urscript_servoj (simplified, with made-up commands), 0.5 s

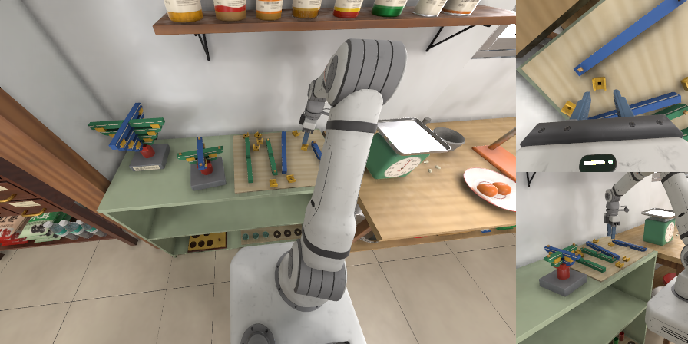R joints 16 30 96 0 54 -79, 596 -149 78, 1 0 -100, -89 45 -1, 42. Torso joints 385. Base. Camera -1 142 610, 62 -7 -78, -11 -99 0
servoj([0.2708, 0.5166, 1.6692, 0.0012, 0.9489, -1.3746])
rq_move(158)
set_torso([0.385])
set_base([0.000, 0.000, 0.0000])

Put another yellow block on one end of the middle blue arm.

servoj([0.2806, 0.5452, 1.6695, 0.0000, 0.9195, -1.3854])
set_base([0.000, 0.000, 0.0001])
